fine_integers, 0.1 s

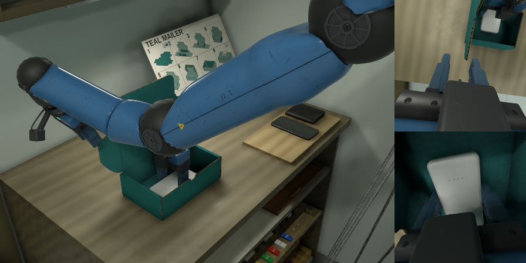R 573 32 17, 0 0 -100, 100 -2 0, 68. L 673 207 217, 2 -45 -89, -100 3 -4, 35. Base. Camera -90 706 774, 55 -65 -53, -77 -64 -1
57255,3158,1659,-22444,-21968,39,6753,67298,20699,21710,19272,-20122,5048,3517,0,0,0

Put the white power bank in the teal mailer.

57266,3161,1727,-22437,-21968,36,8044,67304,20722,21707,19273,-20122,5048,3516,-5,-3,-1
